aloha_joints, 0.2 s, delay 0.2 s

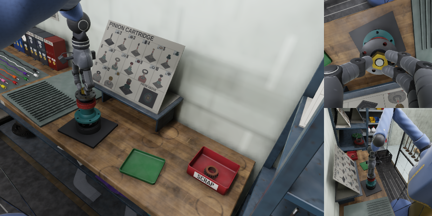R joints 126 9 -105 118 -65 27 94, 550 129 225, 0 0 -100, -28 96 0, 19, tips 0 -21 176, 15 22 177, -15 18 176. Torso joints 672. Base. Camera 528 -716 744, 33 74 -59, 94 -33 11
[2.193, 0.152, -1.835, 2.061, -1.131, 0.464, 1.645, 0.12, 0.000, -0.021, 0.176, 0.015, 0.022, 0.177, -0.015, 0.018, 0.176, 0.672, 0.000, 0.000, 0.000]

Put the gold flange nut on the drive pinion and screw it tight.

[2.147, 0.162, -1.782, 2.063, -1.188, 0.448, 2.400, 0.03, 0.000, 0.012, 0.158, 0.015, -0.005, 0.165, -0.015, -0.003, 0.167, 0.672, 0.000, 0.000, 0.000]
